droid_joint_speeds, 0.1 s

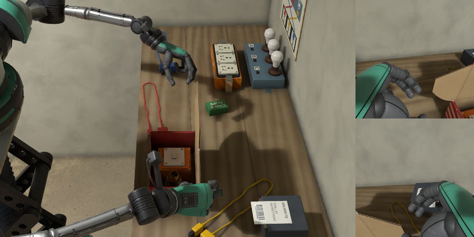R joints 45 62 -46 94 93 -31 33, 597 -216 212, 15 75 -64, 99 -13 8, 34, tips 15 22 124, 24 72 125, 6 71 125, -10 40 66, -21 39 60. L joints 40 67 -42 100 88 -36 31, 561 243 197, 9 -66 -75, -100 -4 -9, 34, tips 15 -23 124, 23 -72 126, 7 -72 125, -10 -40 66, -21 -39 59. Torso joints 321. Base. Camera 520 -1039 1155, 2 75 -66, 100 -3 0

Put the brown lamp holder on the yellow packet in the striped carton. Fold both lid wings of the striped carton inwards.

[0.00, 0.00, 0.00, 0.01, -0.01, 0.00, 0.01, 0.64, 0.000, 0.000, 0.000, 0.000, 0.000, 0.000, 0.000, 0.000, 0.000, 0.000, 0.000, 0.000, 0.000, 0.000, 0.000, 0.22, -0.66, 0.07, -0.67, 0.29, -0.01, -0.28, 0.64, 0.000, 0.000, 0.000, 0.000, 0.000, 0.000, 0.000, 0.000, 0.000, 0.000, 0.000, 0.000, 0.000, 0.000, 0.000, 0.000, 0.000, 0.000, 0.00]
